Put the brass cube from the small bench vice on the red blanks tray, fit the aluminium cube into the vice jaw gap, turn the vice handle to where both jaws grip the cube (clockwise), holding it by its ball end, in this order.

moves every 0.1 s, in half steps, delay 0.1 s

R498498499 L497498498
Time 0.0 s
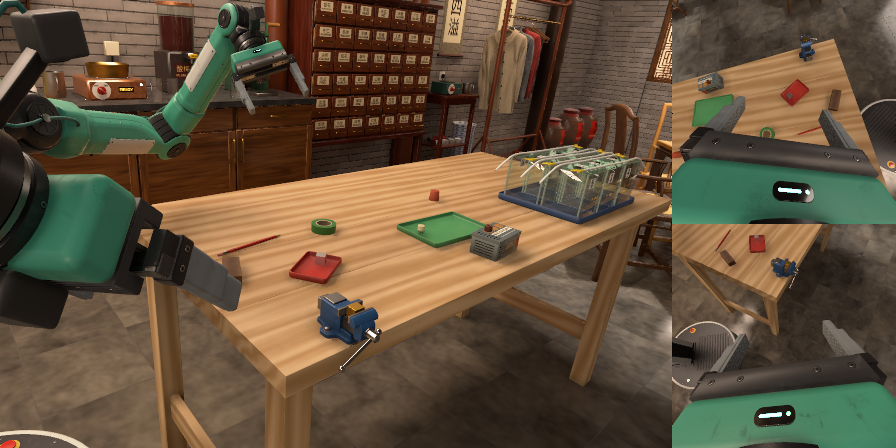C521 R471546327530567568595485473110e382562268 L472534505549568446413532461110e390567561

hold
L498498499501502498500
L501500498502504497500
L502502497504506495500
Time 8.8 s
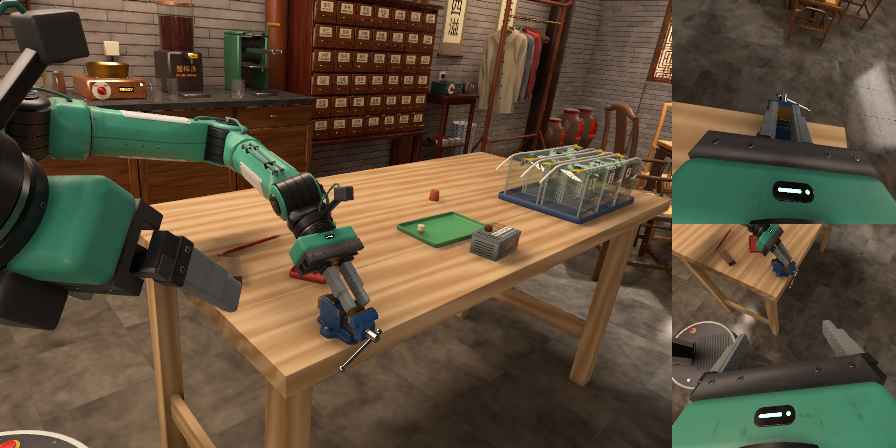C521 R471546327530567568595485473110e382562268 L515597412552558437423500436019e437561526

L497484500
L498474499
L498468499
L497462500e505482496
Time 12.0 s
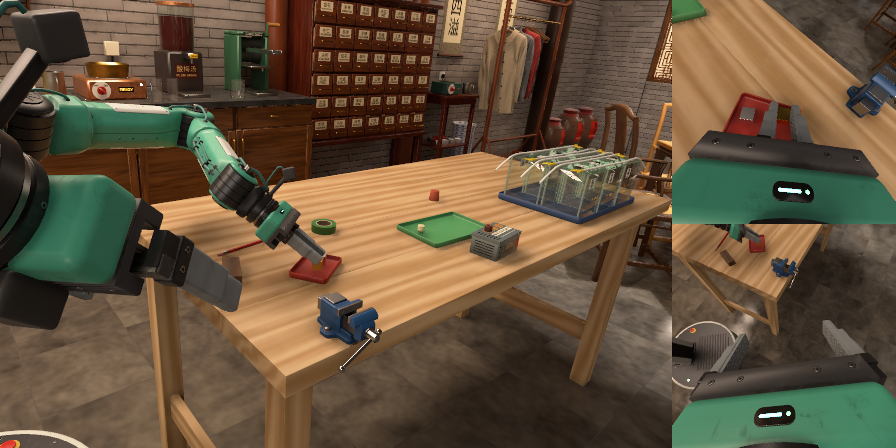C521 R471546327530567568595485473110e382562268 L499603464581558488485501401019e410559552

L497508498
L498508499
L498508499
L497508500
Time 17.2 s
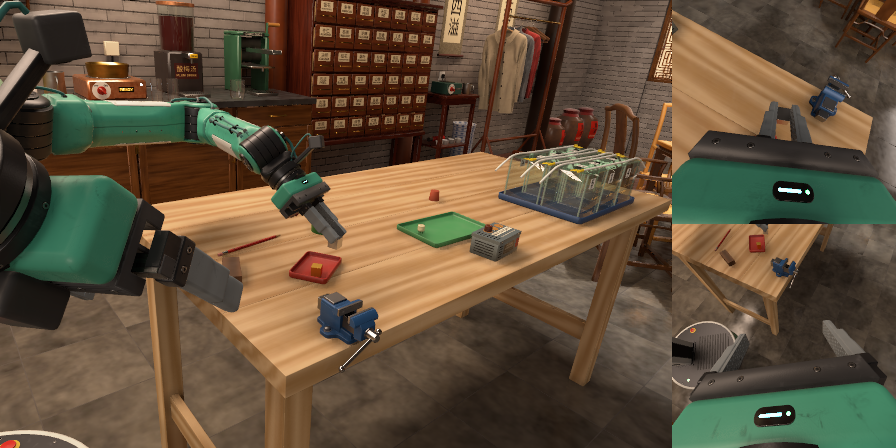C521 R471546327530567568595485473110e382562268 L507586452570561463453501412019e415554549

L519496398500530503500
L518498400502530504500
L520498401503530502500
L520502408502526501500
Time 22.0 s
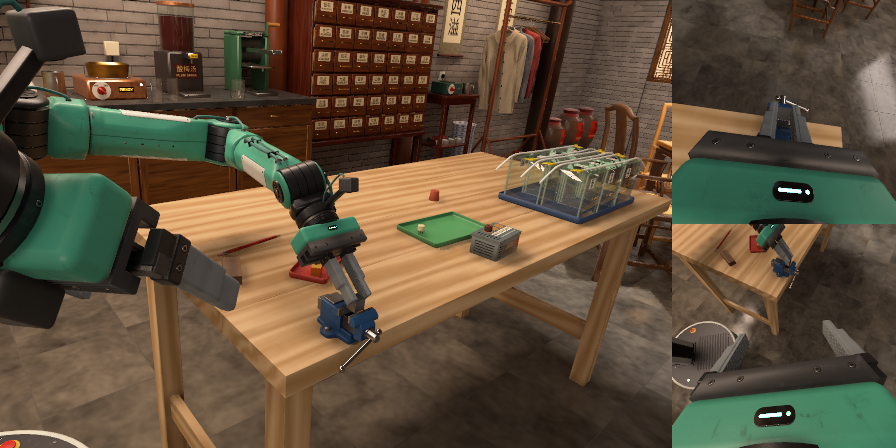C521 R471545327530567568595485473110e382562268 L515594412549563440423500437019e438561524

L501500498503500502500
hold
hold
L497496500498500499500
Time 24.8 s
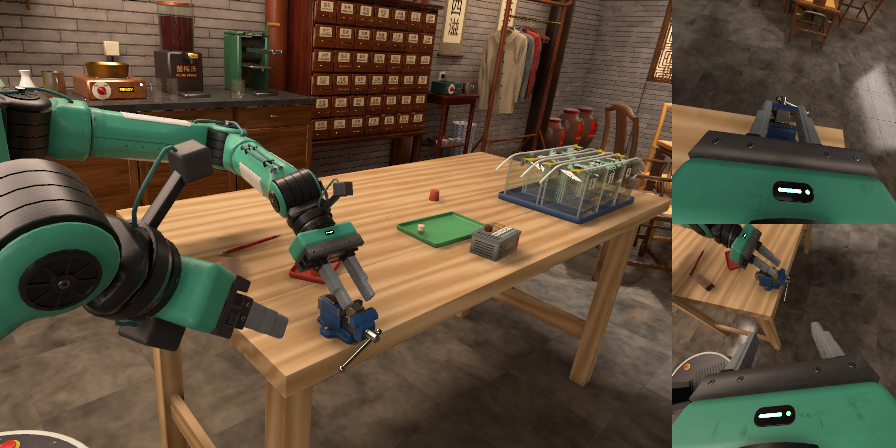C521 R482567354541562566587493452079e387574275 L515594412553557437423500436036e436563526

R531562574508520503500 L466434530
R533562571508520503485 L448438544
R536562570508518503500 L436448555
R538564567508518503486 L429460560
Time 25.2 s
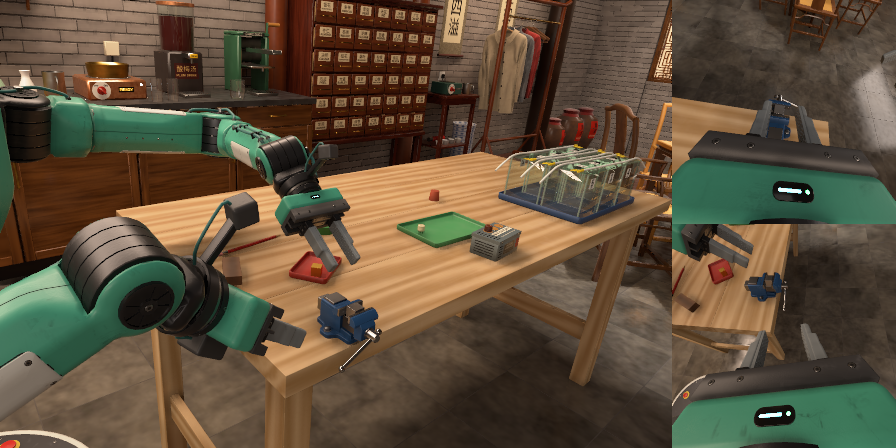C521 R489581370549560563580499440050e392581283 L507581419553557437424501436036e432558533

R540566564508520503500 L428466562
R540566561508520503500 L428468562
R540562554506516502500 L435470556
R537556544504512501500 L443474548
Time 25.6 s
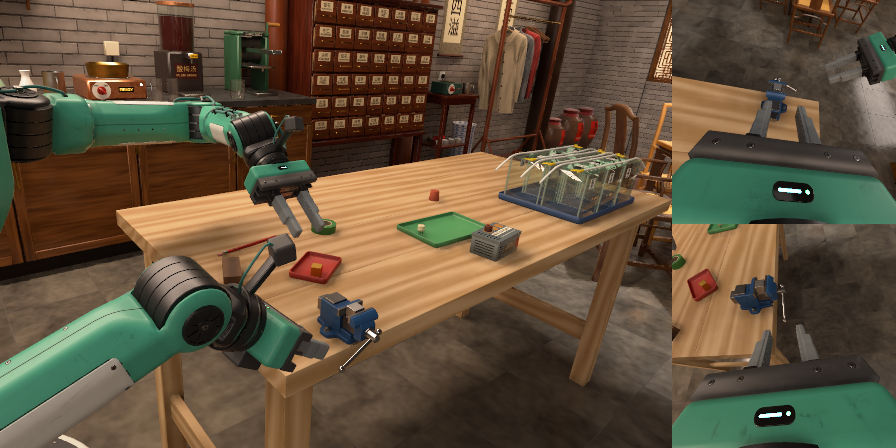C521 R498595384555558560571505430035e397589294 L492574433553557437424501435036e419554546

R528544530 L458482534
R519528518 L472488522
R509512509 L486492509
R503506502
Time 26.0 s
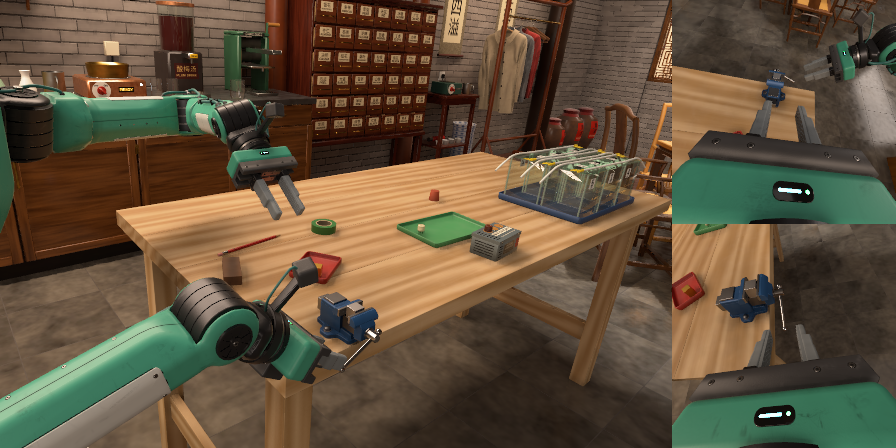C521 R504604390557558559568506427035e400593303 L485571440553557437424500436036e409551554

L497498498
hold
hold
hold
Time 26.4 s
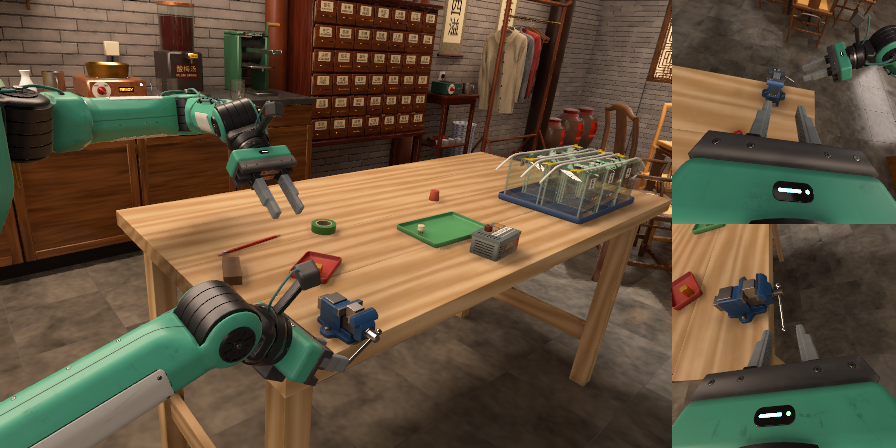C521 R505604390557558558568506427035e401593303 L484571440553557437423500436036e408551554

hold
R495494496
L498498496
hold
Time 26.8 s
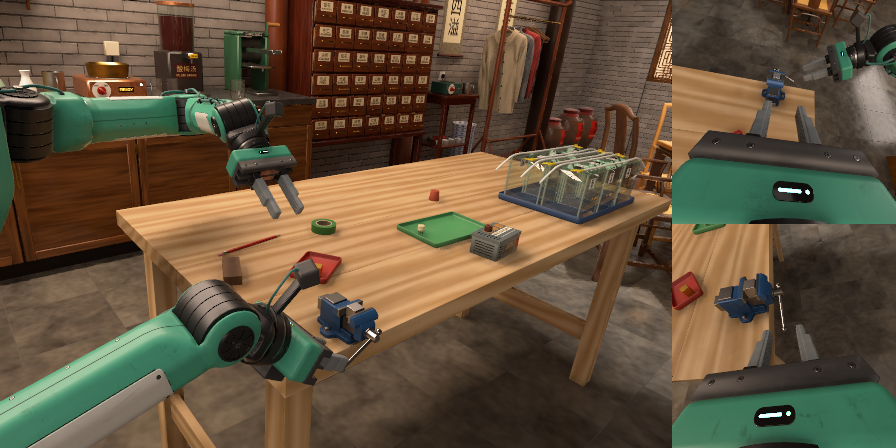C521 R504604390557558558568506427035e401593303 L484571440553557437423500436036e408551554

hold
hold
R501508506498500503500
R505518511494500508496
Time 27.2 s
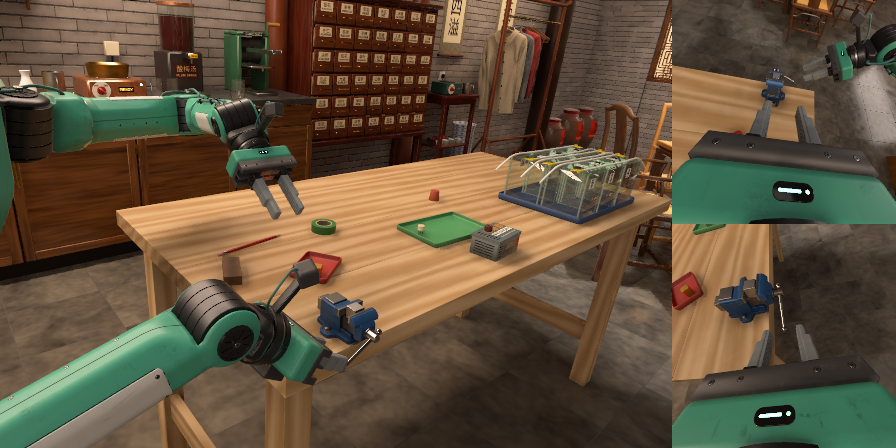C521 R504604390557558558568506427035e401593303 L484571439553557437423500436036e409551554

R510530517489500515500
R512536518485500517497
R512532518488500513500
R511524513493500507500
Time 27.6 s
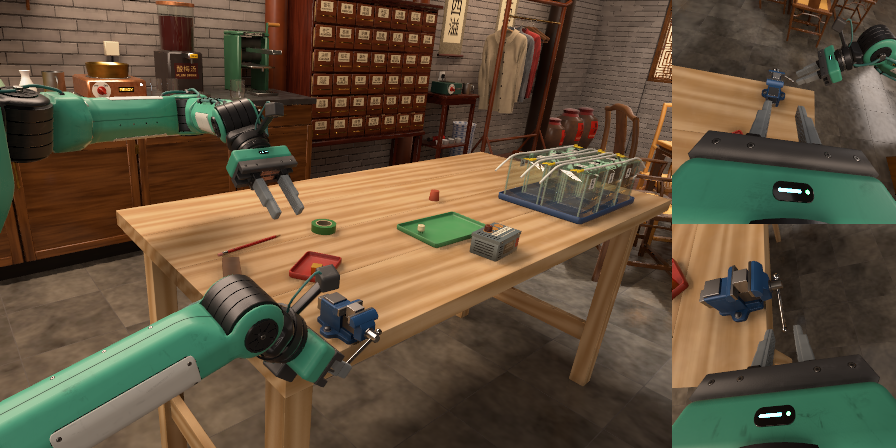C521 R507611394550568553568507427028e405590309 L485571440553557437423500436036e408551554

R510518510498500503500
R509514509
hold
R499500502498500499497
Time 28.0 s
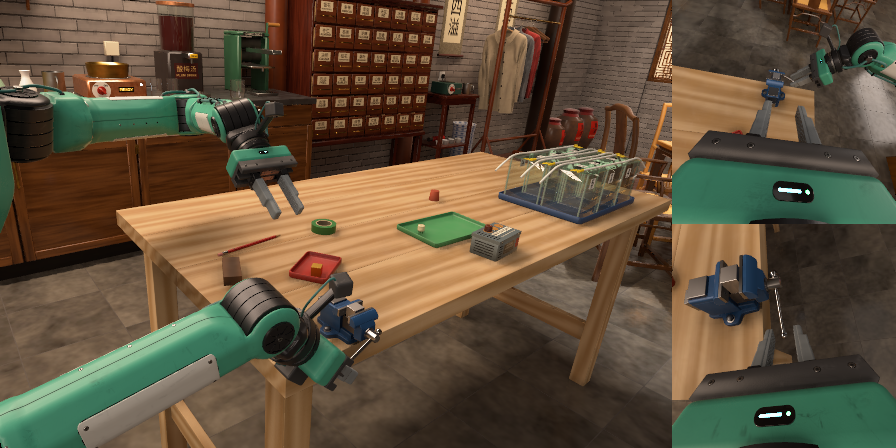C521 R509615396549570552568508427028e408590314 L484571440553557437423500436036e409551554

hold
R497498500500500500475
hold
hold
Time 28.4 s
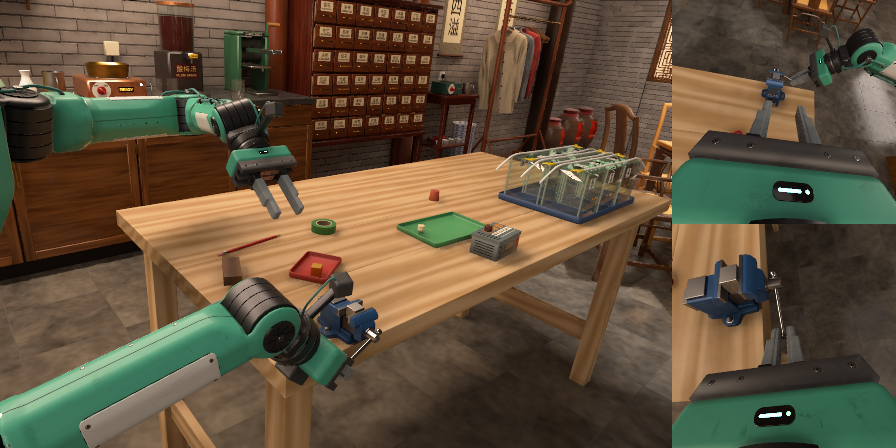C521 R509615397549570552567507427008e408590314 L484571440553557437423500436036e408551554

hold
hold
hold
R495488496502502497500
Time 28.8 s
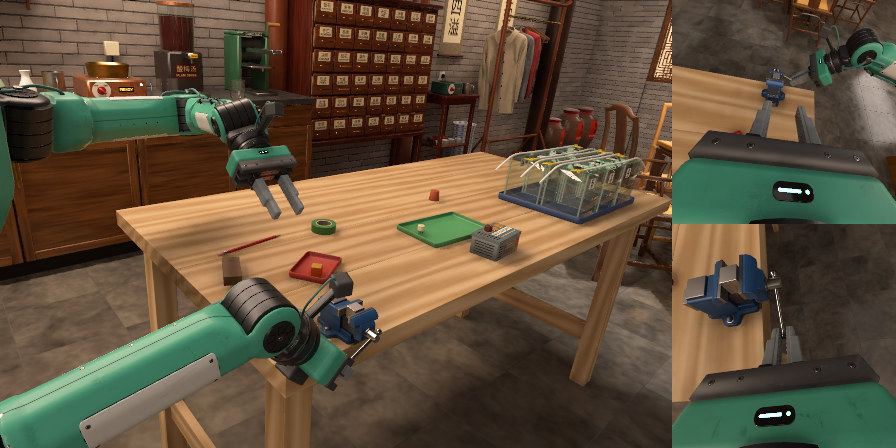C521 R509615397549570552567507427008e408590314 L484571440553557437423500436036e408551554

R492476494503504492500
R490458493504506488500
R492444494506508485500
R498438499506508485500
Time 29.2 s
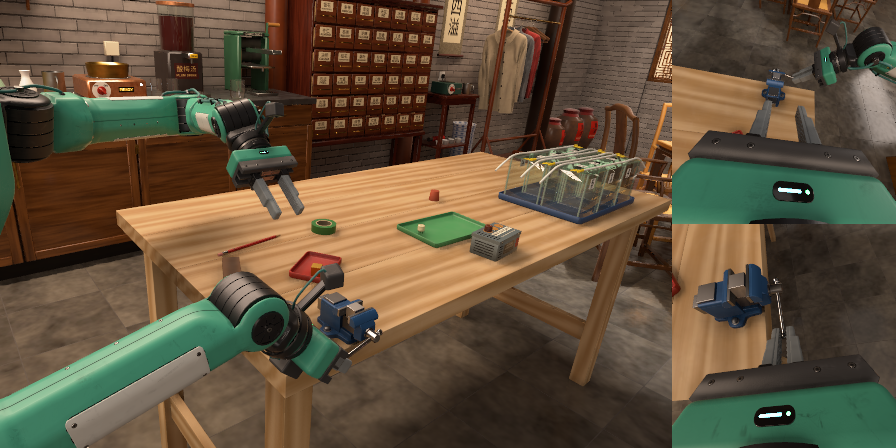C521 R508610396555567551565505424008e407590311 L485571440553557437423500436036e408551554

R505438504505508486500
R515440511504508488500
R521442515503506490500
R526450522501504491500
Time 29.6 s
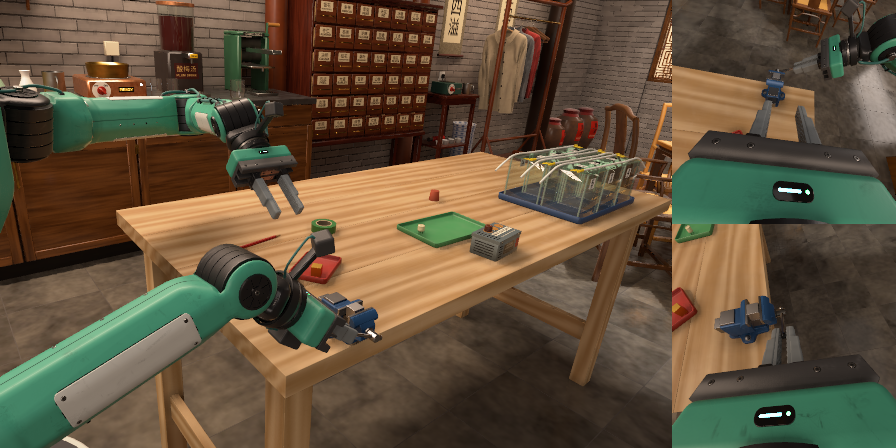C521 R511598397563560549561501421008e407588311 L484571440553557437423500436036e408551554

R531458525499504494500
R536470529500504497500
R539478531
R541490532500502500500
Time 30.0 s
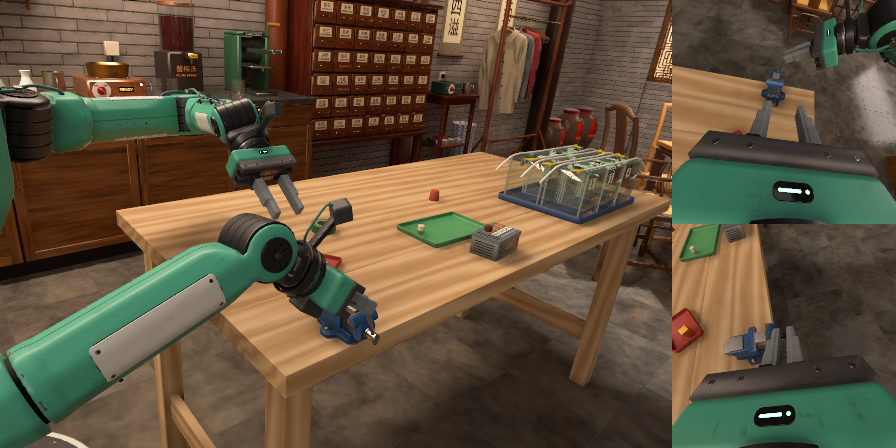C521 R518590403566559547559499419008e412583318 L484571440553557437423500436036e409551554

R541498532500502503500
R541510532499502504500
R539520531498500506500
R534530527500498507500
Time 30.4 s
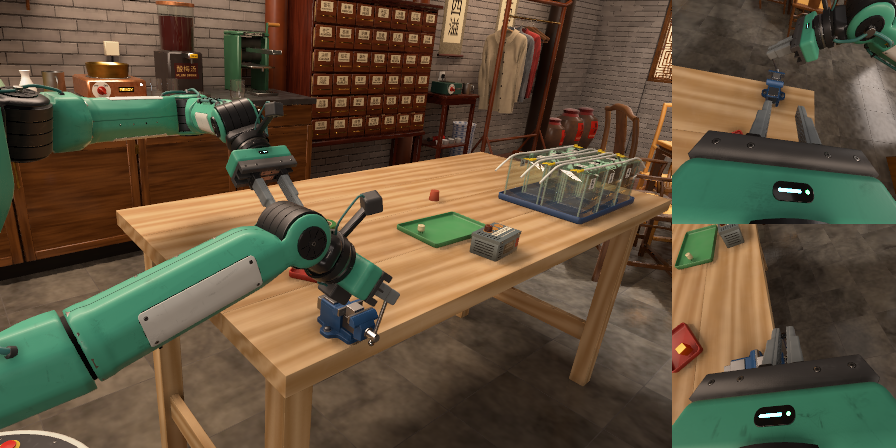C521 R526591410565560546558500419008e418577329 L484571440553557437423500436036e409551554

R530534524499498509500
R522534518499498509500
R513530509498498506500
R506524505499498504500
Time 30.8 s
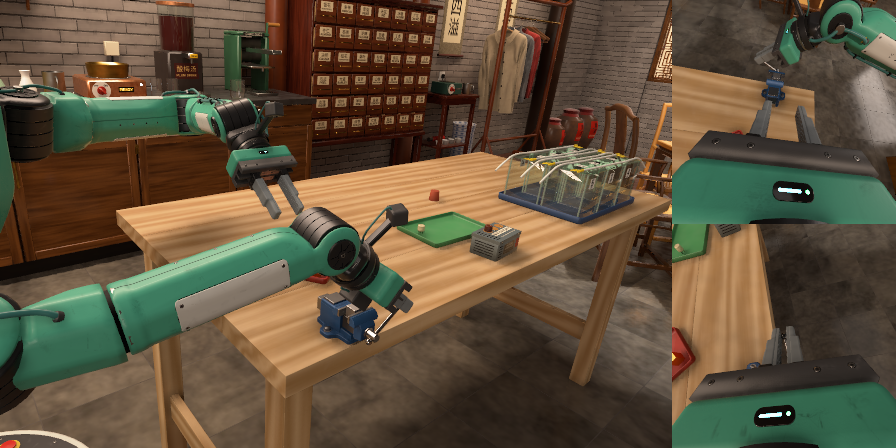C521 R533598416559566547560503420008e420573342 L484571440553557437423500436036e409551554

R503518502499500504500
hold
R498502499500500500500
hold
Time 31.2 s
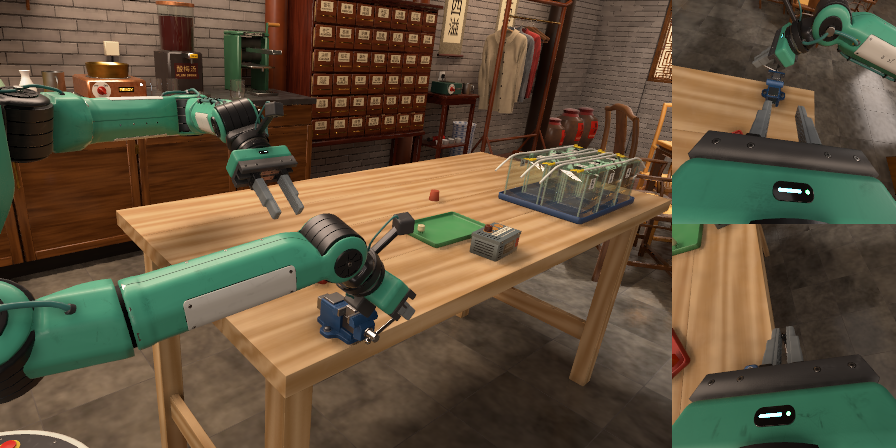C521 R533601417557567547560504420008e421573346 L484571440553557437423500436036e409551554

hold
R497496498
hold
hold
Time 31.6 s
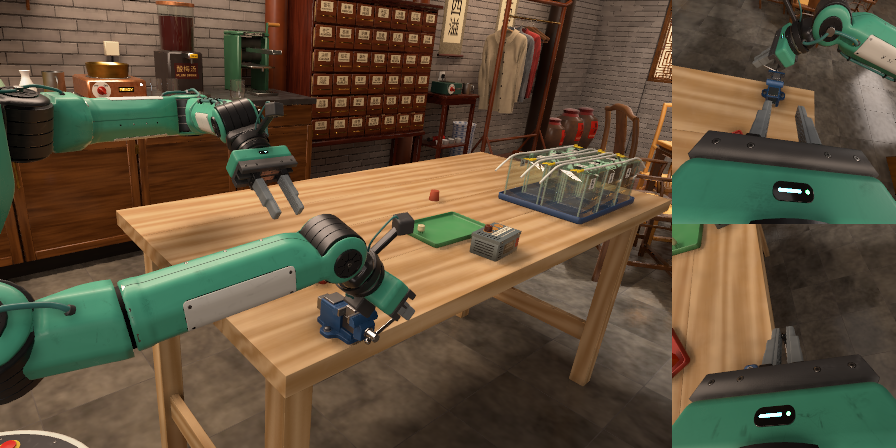C521 R533601417557567547560504420008e421573345 L485571440553557437423500436036e409551554

hold
hold
hold
hold
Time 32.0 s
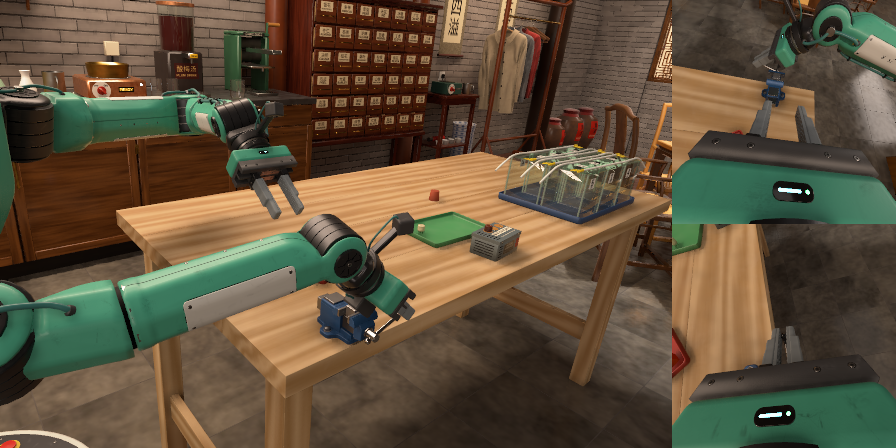C521 R533601417557567547560504420008e421573345 L484571440553557437423500436036e409551554

hold
R497498498500500500526
hold
hold
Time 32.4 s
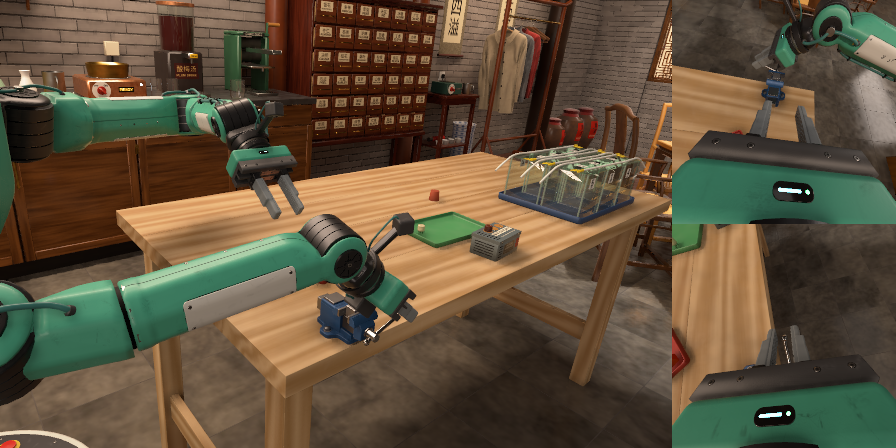C521 R533601416557567547560504420031e421573345 L484571440553557437423500436036e409551554

hold
hold
hold
R496494499
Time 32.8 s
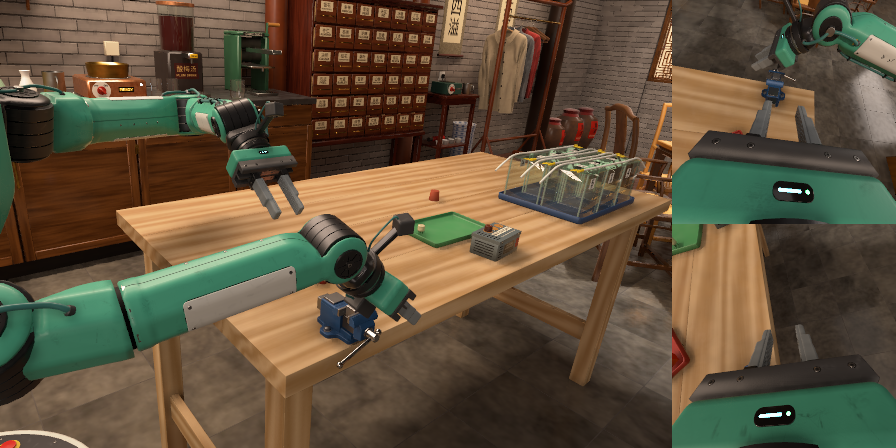C521 R533601416557567547560504420034e421573345 L484571439553557437423500436036e409551554

R495482496
R492466494
R483446490
R471430486500500500513
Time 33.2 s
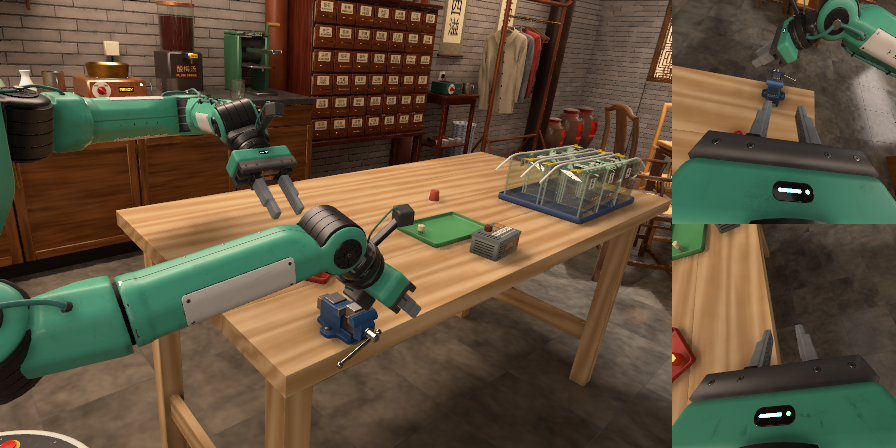C521 R533597416557567547560504420034e421572344 L485571440553557437423500436036e409551554

R451424479
R432426475500500500528
R418438470
R412448471500500500513
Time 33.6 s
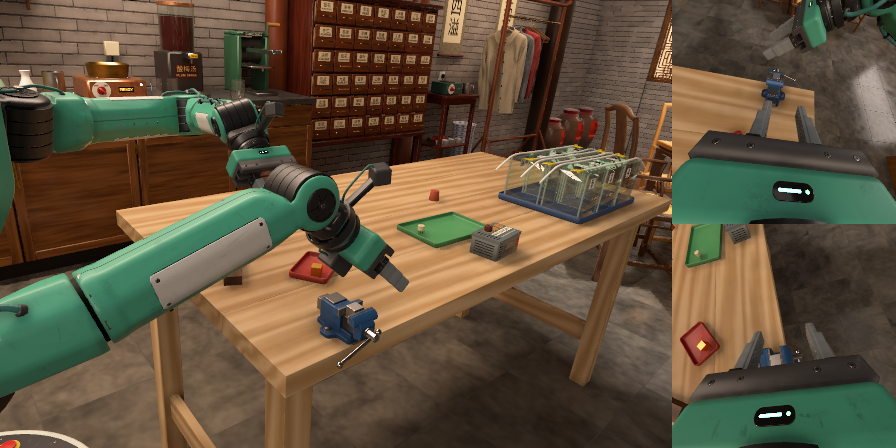C521 R521581411558567546560504420062e420569332 L484571440553557437423500436036e409551554

R418456473
R428462477502498501505
R446472483
R464482489
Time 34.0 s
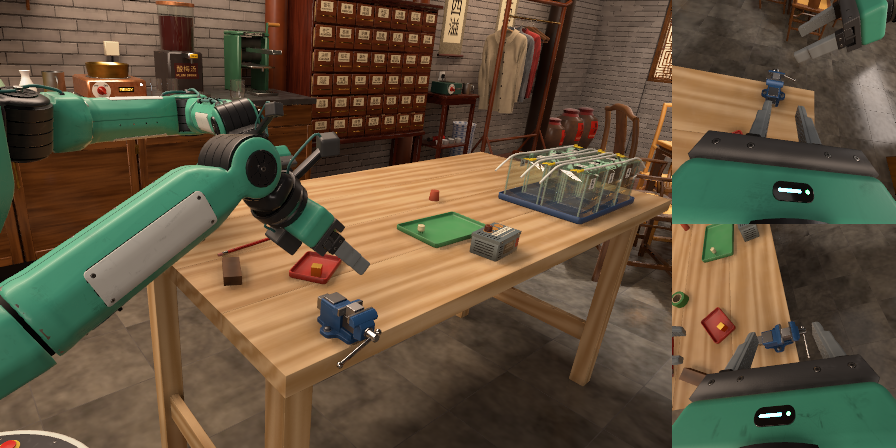C521 R505572406558567547560504420080e416570317 L484571440553557437423500436036e408551554

R482490494
hold
hold
hold
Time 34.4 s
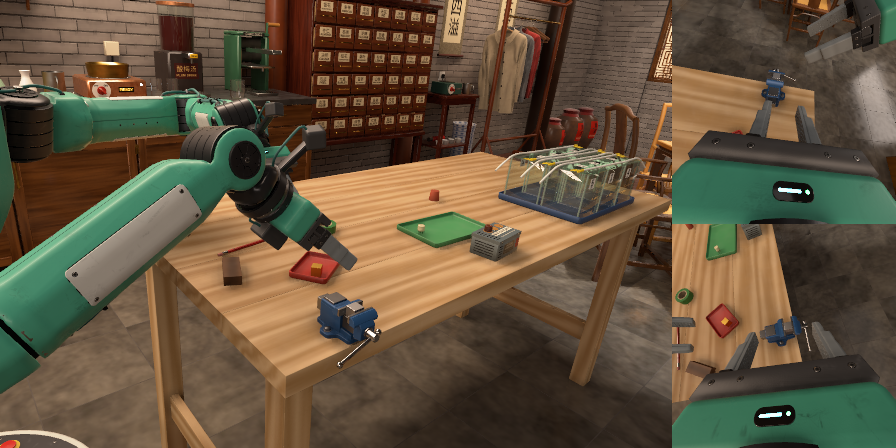C521 R502571405557567547560505420080e415570314 L485571440553557437423500436036e408551554

hold
hold
hold
hold
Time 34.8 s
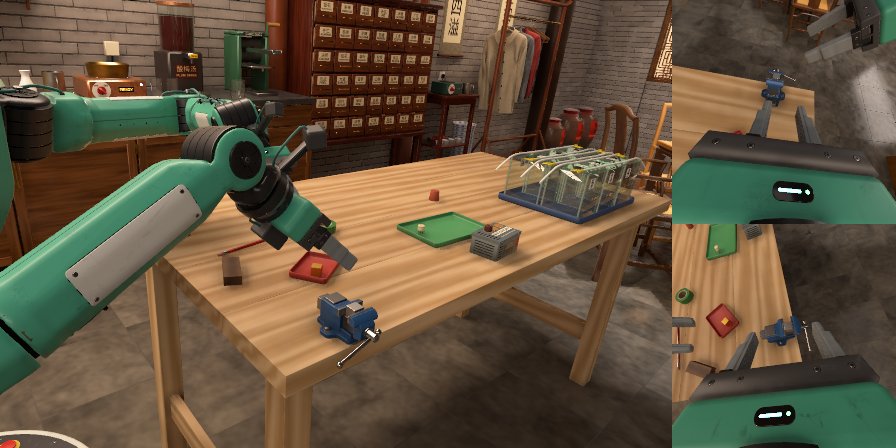C521 R502571405557567547560505420080e415570314 L484571439553557437423500436036e409551554

hold
hold
hold
hold
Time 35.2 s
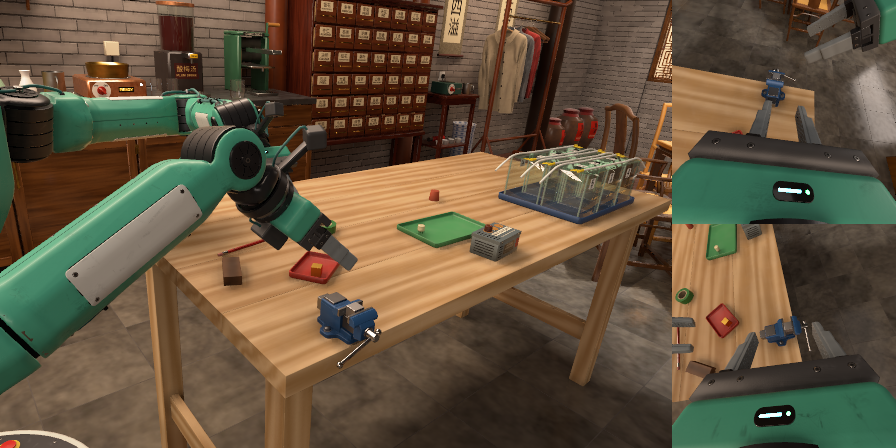C521 R502571405557567547560505420080e415570314 L484571439553557437423500436036e409551554

hold
hold
hold
hold
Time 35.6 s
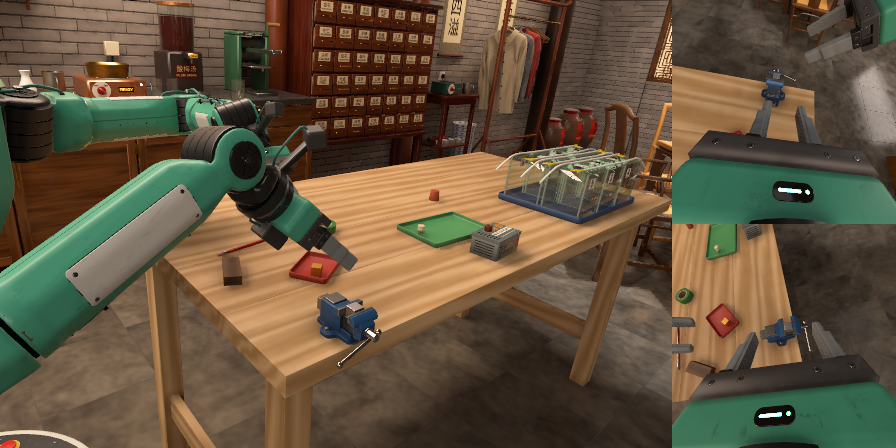C521 R502571405557567547560505420080e415570314 L484571439553557437423500436036e409551554

done
